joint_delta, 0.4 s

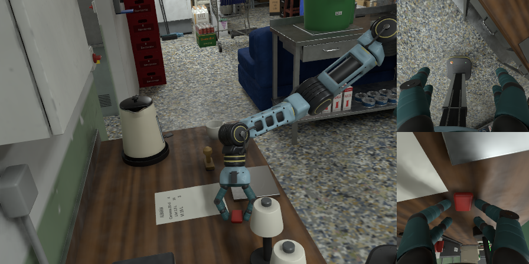R joints 40 35 -6 47 -127 72 37, 615 -453 24, 42 24 -88, -50 86 0, 40, tips 19 -28 130, 19 28 131, -19 28 131, -19 -28 131. L joints 121 3 -98 82 -59 89 -14, 406 -67 321, 0 0 -100, 0 -100 0, 112, tips 19 66 131, 19 -66 131, -19 -66 131, -19 66 131. Torso joints 788. Camera 1254 -21 690, -68 -57 -46, -60 80 -10

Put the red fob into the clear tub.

R505497497487499493495490t500505500i500493500m500494499r500507500 L499497499495500501498500
